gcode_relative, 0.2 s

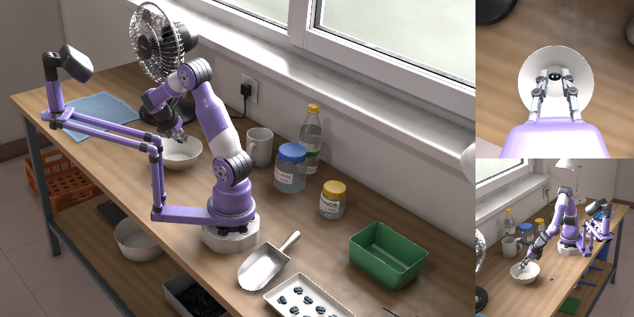R 325 185 80, 54 -19 -82, -32 -95 0, 22. Camera -1056 -85 924, 84 6 -55, 8 -100 2

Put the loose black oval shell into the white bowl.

G91 G1 X1.5 Y0.8 Z-25.6 A0.0 B0.0 C0.0 S18.7
